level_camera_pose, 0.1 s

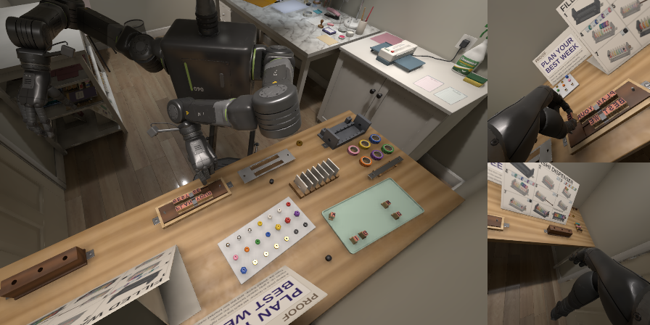R -550 454 493, 0 100 0, -16 0 -99, 96, tips 15 -12 123, 21 106 124, 4 106 125, -13 107 122, -28 104 102. L -130 599 373, 7 99 -15, -44 17 88, 2, tips 15 -35 124, 16 -60 125, 7 -45 63, -10 -42 56, -22 -42 51. Base. Camera 694, 0 81 59, 100 0 0
R363613373500600500484500401096t500500500i500500500m500500500r500500500l500500500 L468650343507599485456517588002t500500500i500500500m500500500r500500500l500500500 B500500500

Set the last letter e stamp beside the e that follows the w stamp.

R363613373500600500485500401096 L464654344509598482452521586000t501488496i502511497r500499499l501500500
